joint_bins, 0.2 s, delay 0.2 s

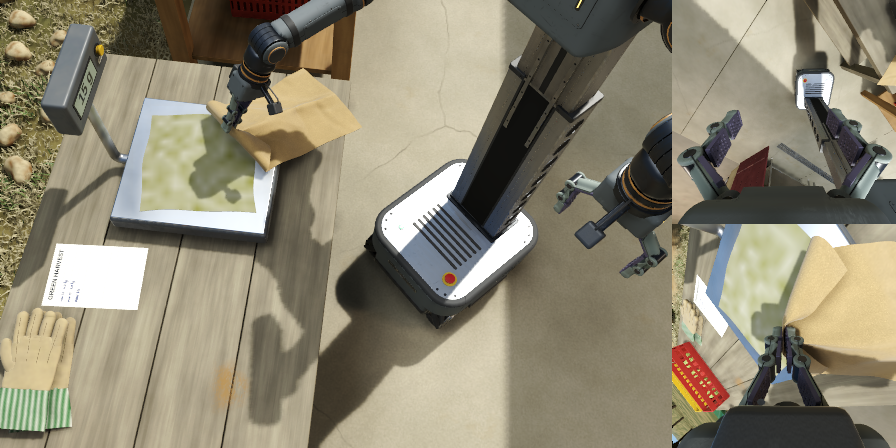R joints 5 23 76 23 -52 84, 554 -383 903, 50 -4 -86, -86 -3 -50, 3. L joints 1 138 117 134 -71 19, 402 337 1348, 0 0 -100, 0 -100 0, 106. Torso joints 920. Camera 903 357 2098, -29 -30 -91, -78 63 4

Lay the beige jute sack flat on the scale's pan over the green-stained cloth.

137 126 119 127 130 125 15 129 128 128 128 128 128 255 128
